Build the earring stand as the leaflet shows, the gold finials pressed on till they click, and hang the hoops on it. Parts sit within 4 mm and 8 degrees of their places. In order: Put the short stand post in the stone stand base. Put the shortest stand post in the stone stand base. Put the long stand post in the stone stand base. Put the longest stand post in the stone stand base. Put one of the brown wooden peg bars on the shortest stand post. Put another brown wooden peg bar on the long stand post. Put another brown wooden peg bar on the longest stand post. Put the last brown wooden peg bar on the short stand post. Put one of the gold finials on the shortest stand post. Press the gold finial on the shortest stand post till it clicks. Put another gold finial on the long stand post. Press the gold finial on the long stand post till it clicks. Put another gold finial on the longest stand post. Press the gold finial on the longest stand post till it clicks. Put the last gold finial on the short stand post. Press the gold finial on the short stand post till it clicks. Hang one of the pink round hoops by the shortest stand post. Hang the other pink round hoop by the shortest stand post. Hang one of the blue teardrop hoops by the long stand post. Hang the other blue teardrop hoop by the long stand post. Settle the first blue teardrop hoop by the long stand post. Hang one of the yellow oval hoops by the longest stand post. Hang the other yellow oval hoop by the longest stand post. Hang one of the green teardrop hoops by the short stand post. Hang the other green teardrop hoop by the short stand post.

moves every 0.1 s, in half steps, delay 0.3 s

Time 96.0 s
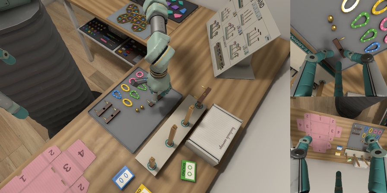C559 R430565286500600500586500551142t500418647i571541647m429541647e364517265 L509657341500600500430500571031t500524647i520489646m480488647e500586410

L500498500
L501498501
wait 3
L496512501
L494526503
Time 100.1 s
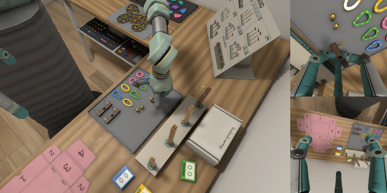C559 R430565286500600500586500551142t500418647i571541647m429541647e364517265 L512655339499600500430499571018t500518647i513491646m486491646e500585408

L554400443
L557402440500496500500
L562406438500496500500
L563416435499494499500e499468401
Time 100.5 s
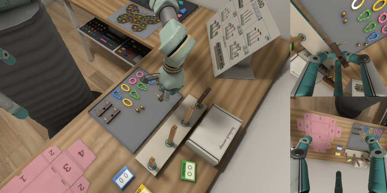C559 R430565286500600500586500551142t500418647i571541647m429541647e363517265 L520638331498600501430498571018t500518647i513491646m486491646e504578400

L564428434497492497500
L557450440499490496500
L546472450497488494500
L527488470
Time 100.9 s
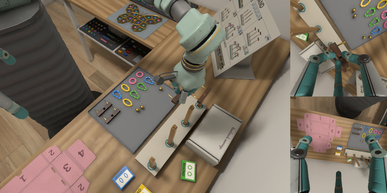C559 R430565286500600500586500551142t500418647i571541647m429541647e363517265 L530623320498600501428498569018t500518647i513491646m486491646e506571387

L512494486499494496500
hold
hold
hold
